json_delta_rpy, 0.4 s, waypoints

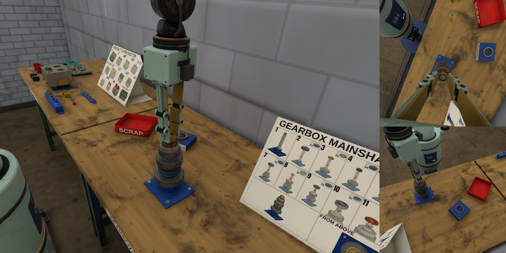R 510 -175 230, 0 0 -100, 96 27 0, 33. Camera 168 -640 578, 58 65 -50, 76 -64 5

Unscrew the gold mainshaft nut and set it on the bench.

{"arm": {"position": {"x": -0.4, "y": 0.6, "z": 2.5}, "rotation": {"roll": 0.0, "pitch": 0.0, "yaw": 25.8}, "grip": 0.14}}
